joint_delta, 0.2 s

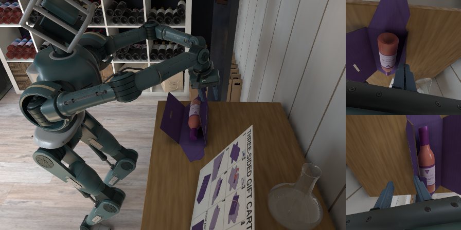R joints 110 -2 -105 49 -72 78 -43, 604 35 172, 25 10 -96, -97 -3 -25, 46. L joints 96 46 -91 84 -70 63 -58, 576 162 125, 24 -51 -82, 96 3 26, 1. Torso joints 318. Base. Camera 608 -882 834, -13 76 -64, 99 16 -1

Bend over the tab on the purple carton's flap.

R500501499504499497503500 L500501500501498499501501 B500500500
